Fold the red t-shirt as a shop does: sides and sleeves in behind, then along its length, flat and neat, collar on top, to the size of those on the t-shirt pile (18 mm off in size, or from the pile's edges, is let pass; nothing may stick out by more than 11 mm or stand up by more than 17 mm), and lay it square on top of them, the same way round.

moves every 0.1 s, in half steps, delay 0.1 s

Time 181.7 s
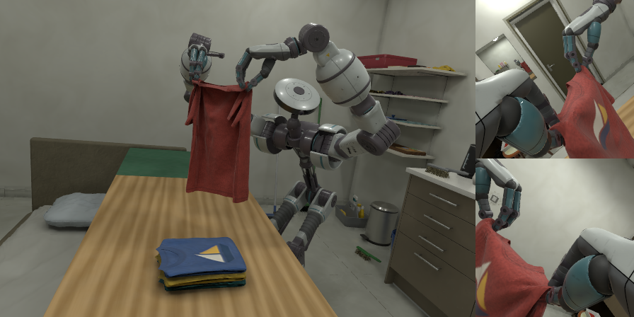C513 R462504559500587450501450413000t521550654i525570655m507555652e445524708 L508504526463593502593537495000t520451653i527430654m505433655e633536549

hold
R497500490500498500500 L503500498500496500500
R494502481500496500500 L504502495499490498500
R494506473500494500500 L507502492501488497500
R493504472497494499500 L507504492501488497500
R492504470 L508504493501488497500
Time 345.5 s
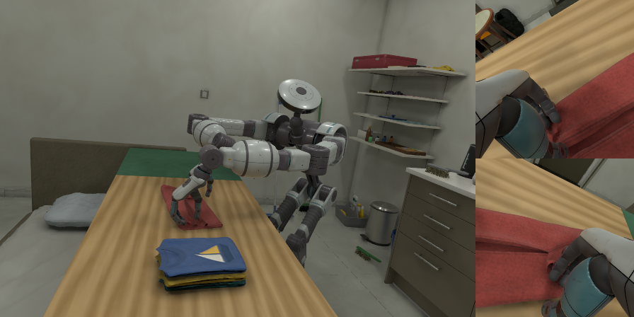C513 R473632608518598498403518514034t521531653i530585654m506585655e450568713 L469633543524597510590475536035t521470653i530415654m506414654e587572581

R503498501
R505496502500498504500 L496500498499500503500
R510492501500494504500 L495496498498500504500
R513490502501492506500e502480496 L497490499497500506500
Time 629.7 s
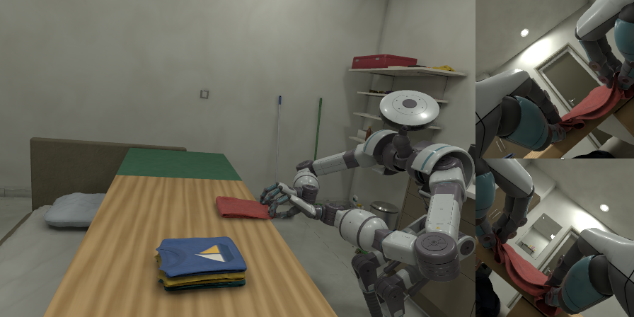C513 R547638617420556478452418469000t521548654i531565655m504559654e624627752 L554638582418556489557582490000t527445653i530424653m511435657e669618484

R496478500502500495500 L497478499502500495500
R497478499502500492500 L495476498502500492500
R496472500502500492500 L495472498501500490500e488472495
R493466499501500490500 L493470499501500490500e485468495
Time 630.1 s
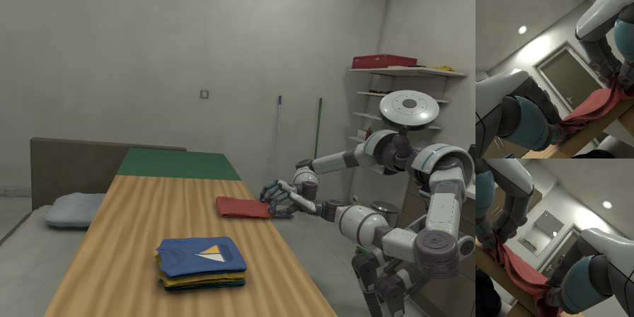C513 R547635617422559479448420469000t521548654i531565655m504559654e622624752 L554634582420559489560580491000t527445653i530424653m511435657e668615483

R492464498502500487500 L492464498503500489500
R489460497502500487500 L490462499502500487500
R486458496504500486500e475460496 L486456496503500485500
R483456498503500485500e472456495 L485456497503500485500
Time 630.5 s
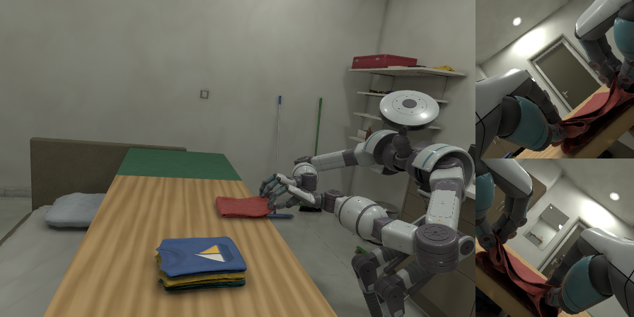C513 R545628617427565480442425467000t521548654i531565655m504559654e618619752 L552628581425565490566575492000t527445653i530424653m511435657e666609482

R480452497504500482500e470454492 L479454496502500483500
R477454497504500482500e472454491 L477454497504500482500
R472448495504500482500 L472448495504500482500
R469450494504500479500 L471450493504500479500
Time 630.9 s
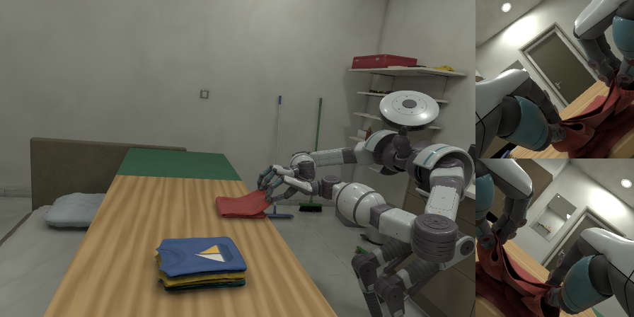C513 R542619616435574482434433466000t521548654i531565655m504559654e613610750 L548619581433574492574567494000t527445653i530424653m511435657e661600482

R468450493504500479500 L466452492504500479500e473444506
R464452493504500479500 L464452493504500479500e473442506
R462452494504500479500 L462452494504500479500
R461452492503500477500 L461452492504500479500
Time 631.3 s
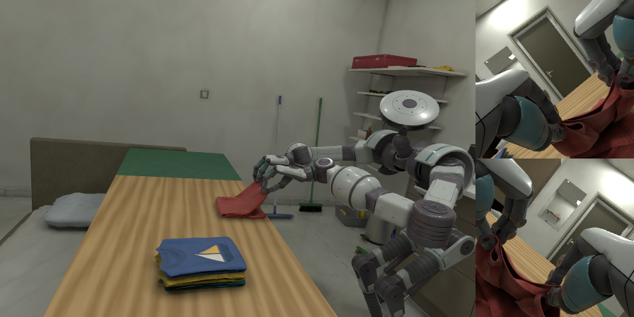C513 R535609615446583484425444464000t521548654i531565655m504559654e606600746 L542609579444583494583556496000t527445653i530424653m511435657e656589483

R458452491504500479500 L458454491504500479500
R457454492503500480500e472452467 L456456491504500479500
R456460491503500480500 L456460491504500479500
R454464492503500480500 L454462492503500480500
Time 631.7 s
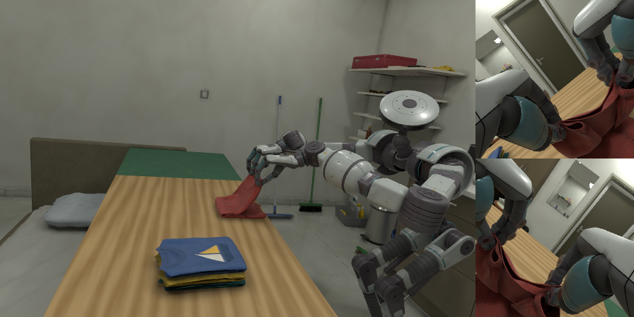C513 R528600613459590487418458462000t521548654i531565655m504559654e601591740 L534601578458590497591542497000t527445653i530424653m511435657e650581486

R454470492504500482500 L454468492504500482500e470462524
R454474492504500482500 L454474492504500482500
R457478492505500484500 L457476490505500484500
R458478491503500485500e481470462 L457478492503500485500
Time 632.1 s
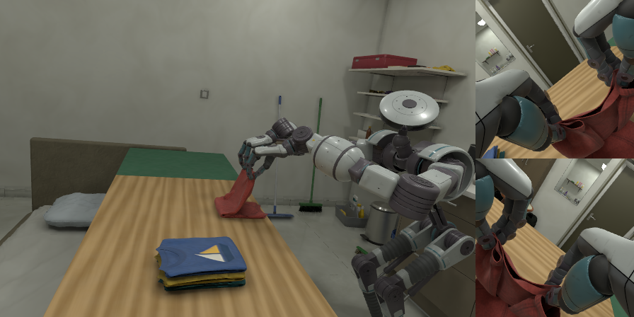C513 R519594612473596489413471461000t521548654i531565655m504559654e596585732 L526594576471596499596529498000t527445653i530424653m511435657e643573492

R459482493502500487500e483470466 L458484491502500487500
R459484493502500487500e484476463 L459486493502500487500
R462490494502500487500 L463490491502500487500
R466490492501500490500 L467490494503500489500
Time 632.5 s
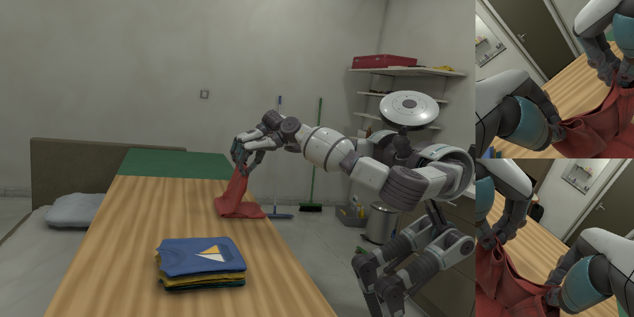C513 R511591610483598491410481460000t521549654i531565655m504559654e592579725 L518591575481598502598519498000t527445653i530424653m511435657e637569498

R469492494502500492500 L471494493502500492500
R475494496502500492500 L475492496501500493500
R480494497502502495500 L479494496502500495500
R485496497500502496500 L483496498500500496500
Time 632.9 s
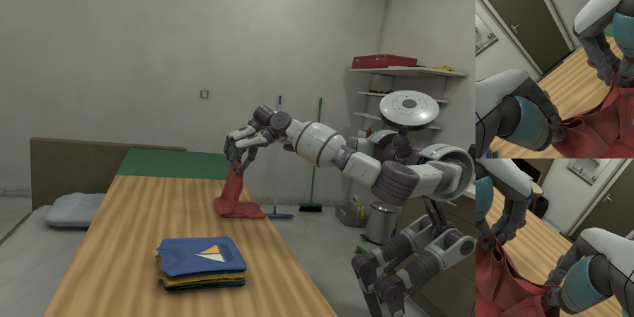C513 R505589609491599492409488460000t521549654i531565655m504559654e589576718 L512589573489599503599511498000t527445653i530424653m511435657e633567503

R490498499501500497500 L491498496
hold
L500500500
hold
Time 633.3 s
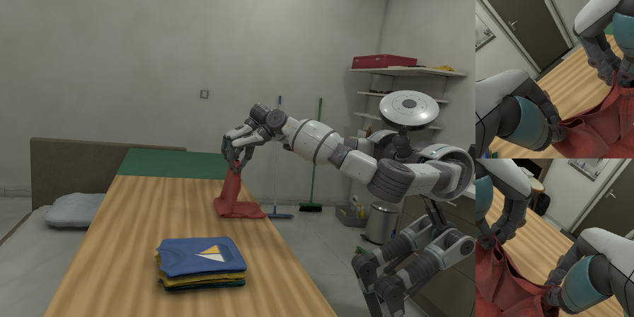C513 R503589608493600493409491460000t521549654i531565655m504559654e589575715 L510589573491600503600509498000t527445653i530424653m511435657e631566505

hold
hold
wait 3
R496494498 L496494498
R492490498 L492490498501500497500
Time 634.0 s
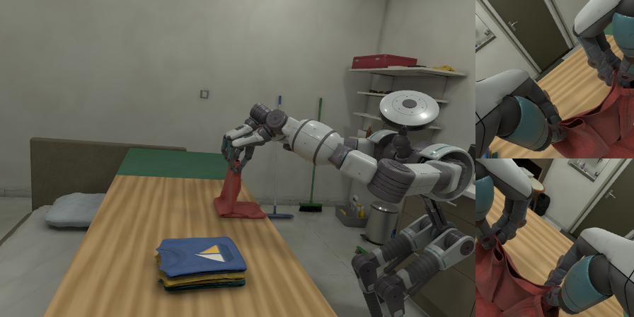C513 R503589608493599493409491460000t521549654i531565655m504559654e589576715 L510589573490599503600510498000t527445653i530424653m511435657e631567505

R486482496501500497500 L486482496
R482480496 L482480496501500497500e490480515
R478478494500500496500 L476478495501500497500
R474480494502500495500 L474480494502498495500
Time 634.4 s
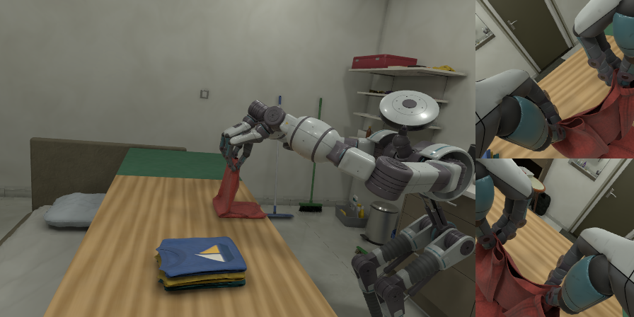C513 R500586608494600493409492460000t521549654i531565655m504559654e588573712 L507586572492600504600508498000t527445653i530424653m511435657e630564507

R468486493502500495500 L469486494501500493500
R466494492502500495500 L466494492501500493500
R461500492502500495500e493482460 L461498492502500495500
R459498493501500493500e493478456 L459500493502500495500
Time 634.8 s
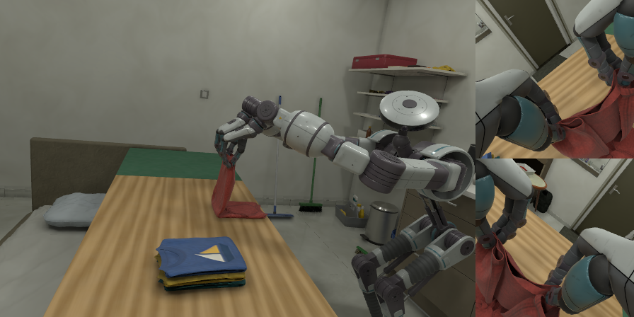C513 R494583606498600494408496460000t521549654i531565655m504559654e586570705 L501583571497600505600503498000t527445653i530424653m511435657e625561514

R461498492502500495500e493476456 L462500494502500495500
R467504494502502495500e494486457 L467502494501500493500
R472506495502502496500 L471504493
R479506496501500497500 L477506497501500497500
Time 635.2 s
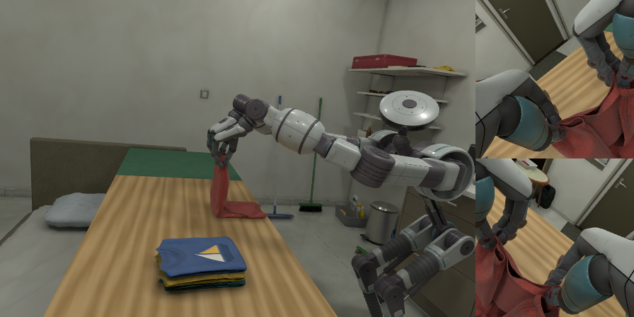C513 R487583605504600495408501460000t521549654i531565655m504559654e585566696 L494583570502600506600498498000t527445653i530424653m511435657e620560522

R486510499501500497500 L485512497501498497500
R492510498 L490510499
R502508499 L502506499498500501500
R513504502499500503500 L514504501499500503500
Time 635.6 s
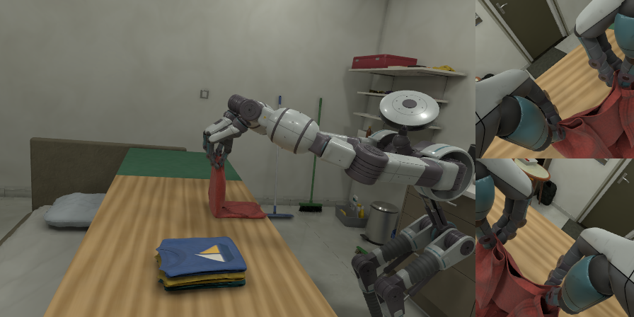C513 R484585604506600496408504460000t521549654i531565655m504559654e585565691 L490585569504600507600496499000t527445653i530424653m511435657e618560527

R526500506498500505500 L527500503498500505500
R533498506499500507500 L533500506499500507500
R540500510498500508500 L540500510498500508500
R543504508498500508500 L544504509498500508500e532506447
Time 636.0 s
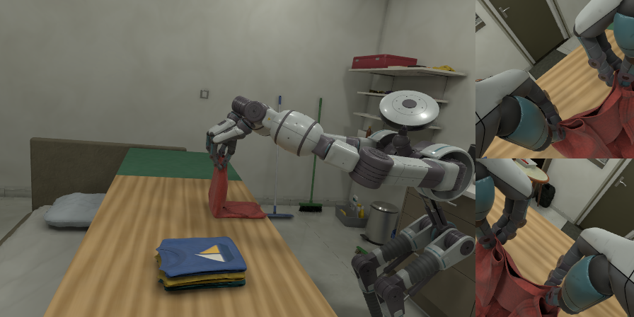C513 R488585605503600495408500460000t521549654i531565655m504559654e585568697 L494585570500600505600500499000t527445653i530424653m511435657e621562521

R545506511499500510500 L546506508499500510500
R546506508497500511500e512516558 L547506510500500512500
R546508508498500513500e514516557 L546510508500500512500
R543512508497498511500e514516552 L544512509499502510500
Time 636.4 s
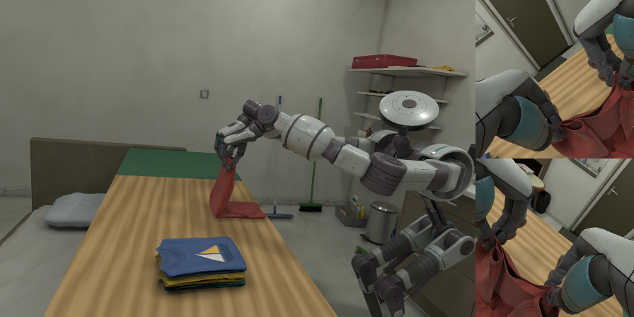C513 R496586607495600494408493461000t521549654i531565655m504559654e587573709 L503586572492600504600508499000t527445653i530424653m511435657e628564510

R539514508499498510500e513520543 L539514508499502510500
R532514507498500508500e512516537 L532514505498500508500
R525510504497500506500e509516525 L525512504499500507500
R518508504498500505500e507510521 L518510504500500504500
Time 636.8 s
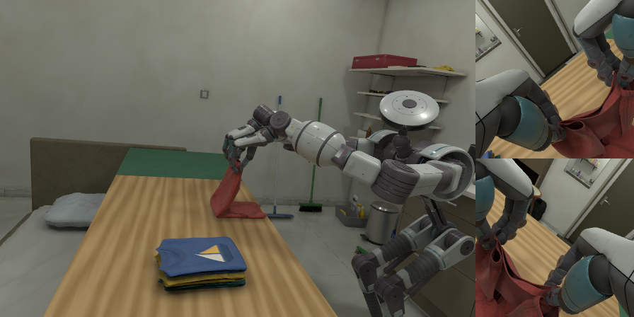C513 R504588608486599492409484460000t521549654i531565655m504559654e590576719 L511588573484599502599516499000t527445653i530424653m511435657e634566502

R508504502e503504510 L508504502499500503500
R503504501 L503502501
hold
hold
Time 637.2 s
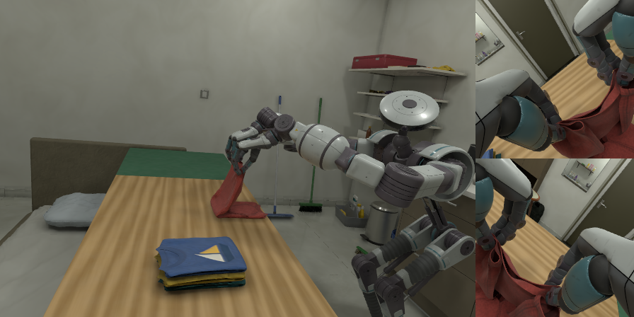C513 R507589609484598491410482461000t521549654i531565655m504559654e591578721 L513590574482598502598518499000t527445653i530424653m511435657e635568500

hold
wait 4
R507502501499500503500 L508502502499500503500
R515504503498500505500 L515504503498500505500
R526508506498500508500 L525508504499500507500
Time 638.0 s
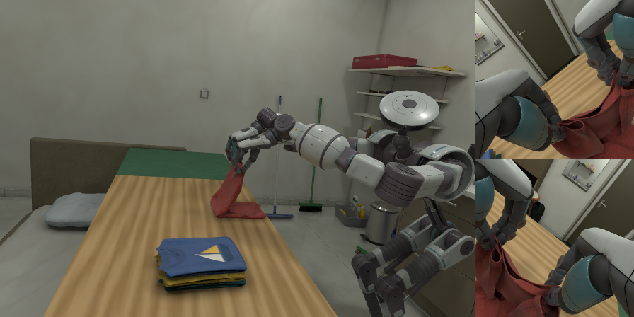C513 R507590609484598491410481461000t521549654i531565655m504559654e591578722 L514590574482598502598518498000t527445653i530424653m511435657e636568500

R532512507499500510500 L532510507499500510500
R536516507498500513500 L538516506498500513500
R541520507497500515500 L542522509497500515500
R543526510497500515500 L543526508497500515500
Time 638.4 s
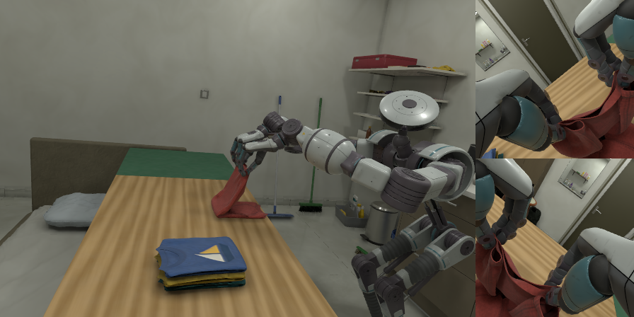C513 R513592610476597490412474461000t521549654i531565655m504559654e593581727 L519592575474597500597526498000t527445653i530424653m511435657e640571495

R544530509497500515500e523524540 L544530509497500515500e530522472
R542534509497500515500e522526538 L543534508497500515500e531524473
R542536506496500518500e522530536 L542536509496500518500e530528476
R538538506497500515500 L538540506497500515500
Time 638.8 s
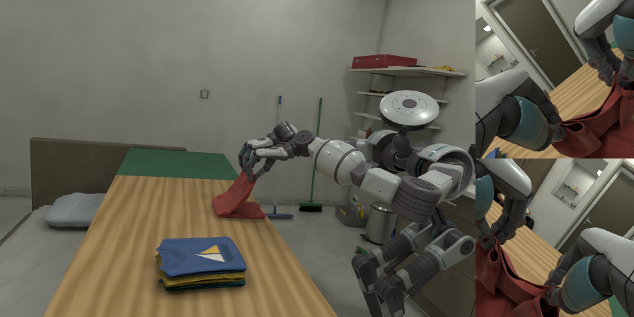C513 R521597612465593488415463462000t521549654i531565655m504559654e597587736 L528597576463593498593537498000t527445653i530424653m511435657e646576489

R533536506497500515500 L533536506497500515500
R528534505498498513500 L528534505498500513500
R524532505497498511500 L522530506497502511500
R516522505498500508500 L515524503498500508500
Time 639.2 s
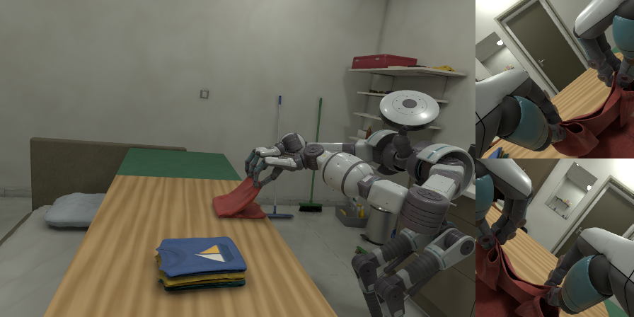C513 R528605613455588485420453463000t521549654i531565655m504559654e602594741 L535605578453588496588547497000t527445653i530424653m511435657e651583485

R513518502499500507500 L514518504498500505500
R506510499 L507510501500500504500
L503504501
L500502500500500500500
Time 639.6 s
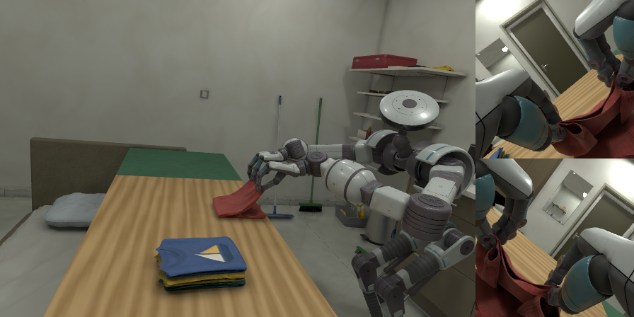C513 R530608614451586485423449463000t521549654i531565655m504559654e604598743 L537608578449586495586551496000t527445653i530424653m511435657e653587484

hold
hold
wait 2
R496494500501500497500 L495492498501500497500
R488486500502500495500 L487484498502500495500
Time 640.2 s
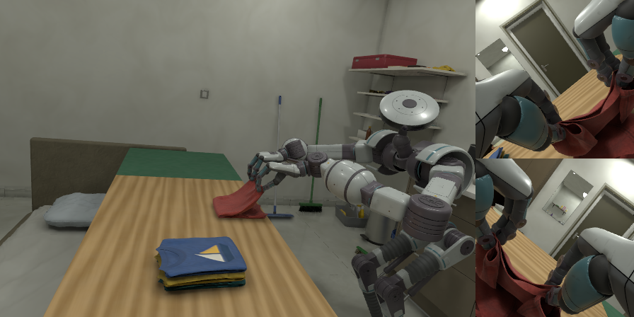C513 R530608613451586485423449463000t521549654i531565655m504559654e604598743 L537608578449586495586551496000t527445653i530424653m511435657e653587484

R482476496501500490500 L482476496501500490500e487470505
R478472494502500487500e483468482 L476472495502500487500e482464508
R469466494501502486500e480462481 L471464493501500486500
R465462495503502485500 L466462492503500485500
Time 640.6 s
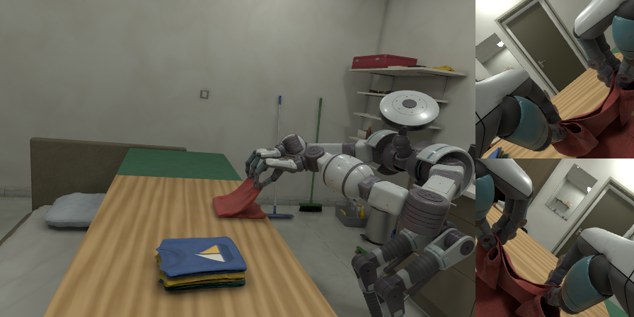C513 R527604613456589486420454462000t521549654i531565655m504559654e601594741 L534604578454589496589546497000t527445653i530424653m511435657e651582486

R459460493504500482500 L459460493504500482500
R456456491504498479500 L454458492504500479500
R449456492504500479500 L448456490504500479500
R446454489504500479500 L446456489504500479500e464456534
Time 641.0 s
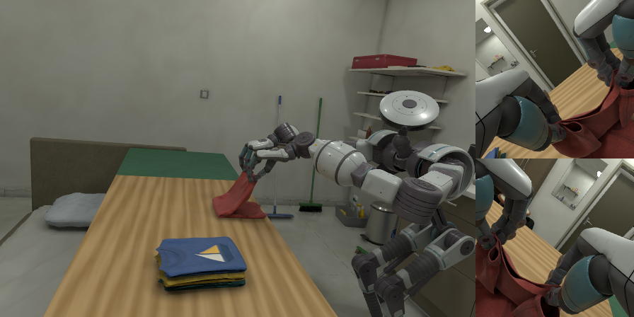C513 R520597612468594488414466461000t521549654i531565655m504559654e597586734 L526597576466594498594534498000t527445653i530424653m511435657e645575490

R442454487503500477500 L441454490503500477500
R439454489505500476500 L438454487505500476500
R436460488503500477500e474454430 L436460488503500477500
R436468488504500479500e478458429 L435468486504500479500
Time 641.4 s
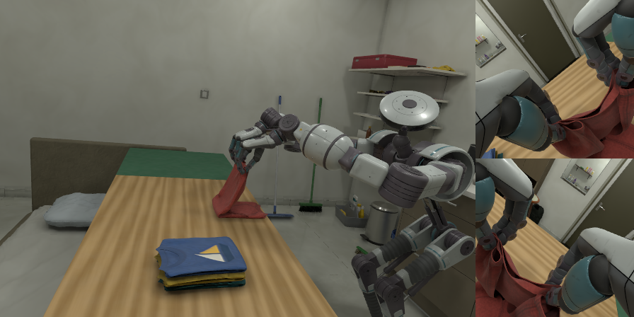C513 R509588609484598491410482460000t521549654i531565655m504559654e591577722 L515588574482598502598518498000t527445653i530424653m511435657e636566499

R436480488505502484500e480464429 L436480488504498482500
R436492488504502486500e483472429 L435492486504498486500
R436500488503500489500e486478430 L436498488501500490500
R439500489501500490500e490480434 L438498487500500491500
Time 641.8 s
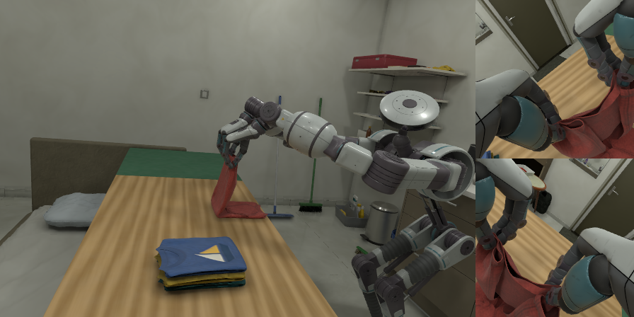C513 R496583607498600494408496460000t521549654i531565655m504559654e587569707 L503583572496600505600504499000t527445653i530424653m511435657e627561512

R449500492502500492500 L451500491501500493500
R462502494502502495500 L462502494502498495500
R474508494501502497500 L474508494500498496500
R484516495502500499500 L484514495
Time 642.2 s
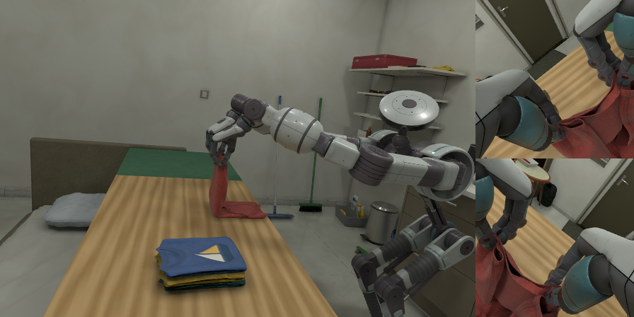C513 R486583605506600495408503460000t521549654i531565655m504559654e585565694 L493584570503600507600497499000t527445653i530424653m511435657e620559524

R498514501501500502500 L497512499
R511506503 L513506502499500503500
R522500506498500505500 L524500502498500505500
R530498504499500507500 L531500506499500507500
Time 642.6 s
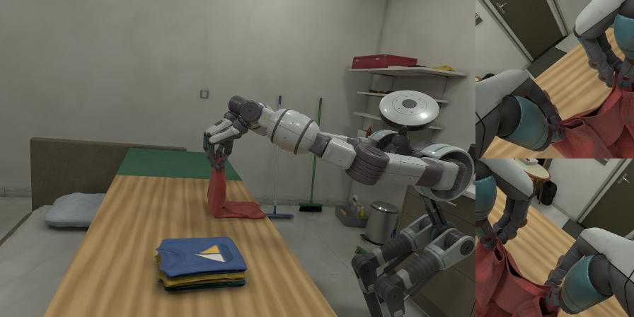C513 R485586605506600496408503460000t521549654i531565655m504559654e585566693 L491586569504600506600496499000t527445653i530424653m511435657e619560525

R536502507498500508500 L536502507499500507500
R539504508498500508500 L539504508498500508500e528506452
R541508511498500508500e510516559 L542508509499500510500e530506451
R546508508497500511500e512516558 L547508510500502512500
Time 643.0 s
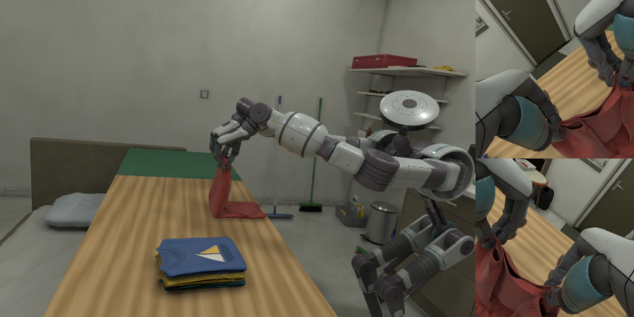C513 R491586606500600494408497460000t521549654i531565655m504559654e586570703 L498586570498600505600502499000t527445653i530424653m511435657e624562516

R549510509498500513500e516522560 L551512508498500513500
R552516510497498515500e516526560 L552516510496500514500
R552520510497498515500e517528559 L553522512497498515500
R550526511497498515500e519528558 L553524509497498515500
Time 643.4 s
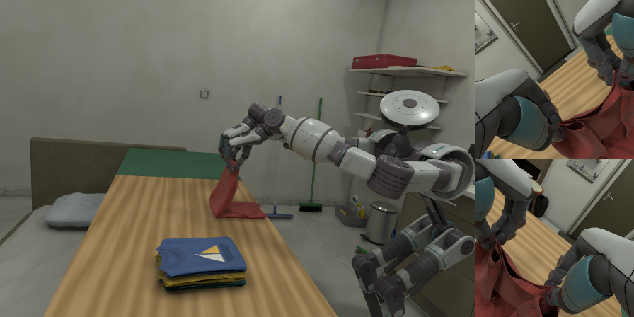C513 R501588608490599493409488460000t521549654i531565655m504559654e589574715 L508588572488599502599512499000t527445653i530424653m511435657e631564505

R551528508497498515500 L553526509497498515500
R549528509495498516500 L552530510497500515500
R547532510495498516500 L550532511498500517500
R545534511495498516500 L547534510496498518500
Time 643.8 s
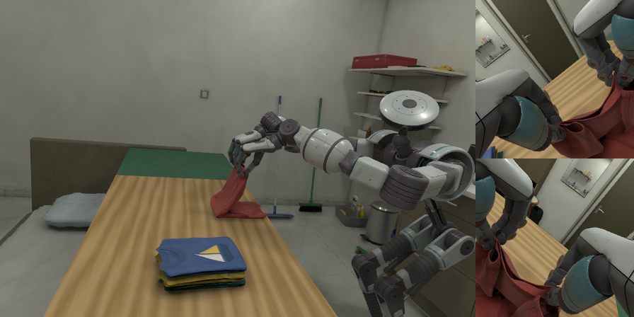C513 R511593610478597490412476460000t521549654i531565655m504559654e593581727 L518593574476597500597524500000t527445653i530424653m511435657e639569496

R543536508496498518500 L544534509496498518500e530526472
R541534507496498518500 L542536509496500518500e529526474
R538534506496500518500 L538534506496502518500e527528478
R533534506495500516500 L535536505495500516500
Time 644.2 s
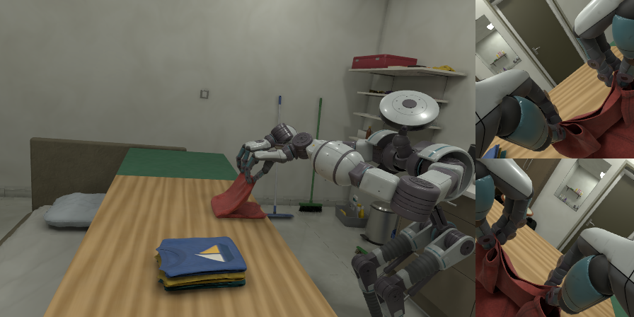C513 R519600611465593487416463460000t521549654i531565655m504559654e598588736 L527600576463593497593537500000t527445653i530424653m511435657e645576490

R529536507496500514500e520528528 L529534507496500514500
R524532505496500514500e518522524 L525530507498500513500
R521528504498500513500e516520521 L521528504497500511500
R518526504499500510500e514524513 L518526504499500510500
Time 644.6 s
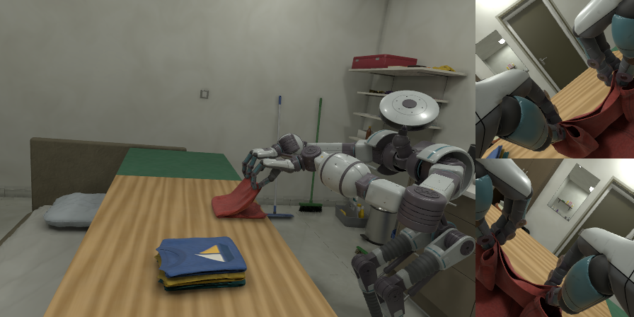C513 R525606613455588484421453461000t521549654i531565655m504559654e602594741 L532606578453588495588547499000t527445653i530424653m511435657e650582486

R513520502499500507500 L513520502499500507500
R510516501498500505500 L510516501498500505500
R505508502 L504510500
hold
